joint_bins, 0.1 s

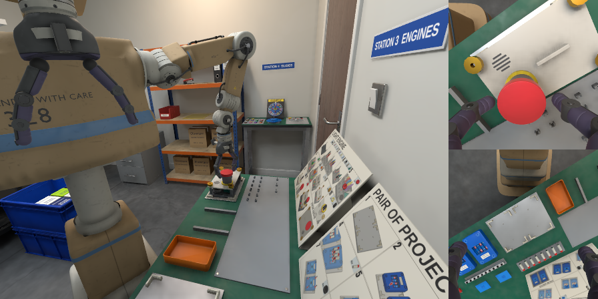R joints 134 -10 -91 85 -84 43 98, 284 10 1228, 0 0 -100, 0 100 0, 126, tips 0 -74 146, 0 74 147. L joints -38 114 -56 131 7 -23 13, 59 489 890, 0 1 -100, -5 100 1, 66, tips 0 42 146, 0 -41 147. Torso joints 606. Base. Camera 674 -28 1287, -72 60 -34, 66 75 -7

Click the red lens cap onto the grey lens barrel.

128 128 128 128 128 128 128 255 128 128 128 128 128 128 112 134 134 128 140 128 129 134 128 128 128 128 128 128 128 128 128 128
